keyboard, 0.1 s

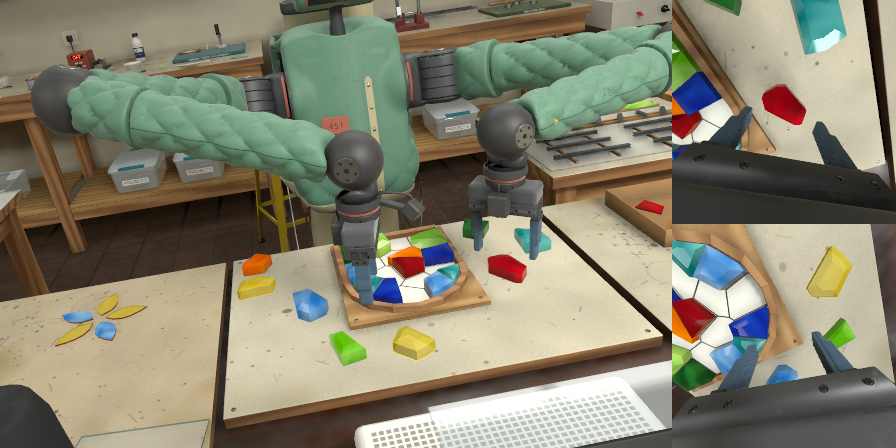R -13 498 809, 0 100 1, -13 1 -99, 75. L 228 513 896, 0 100 0, 85 0 -53, 85. Camera 1371, -6 43 90, 99 13 0

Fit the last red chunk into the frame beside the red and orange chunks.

R> a6 s13 q4
